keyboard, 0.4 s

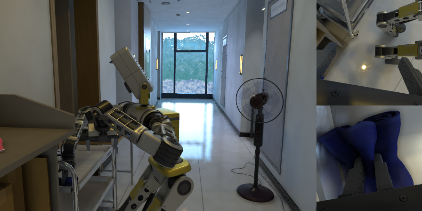R -516 630 1339, -20 98 -1, -1 1 100, 17. L -236 338 1051, -15 84 52, 96 1 27, 99. Base. Camera 1312, 0 15 99, 100 0 0

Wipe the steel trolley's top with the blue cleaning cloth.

R> d2 r1 w15 e1 x7
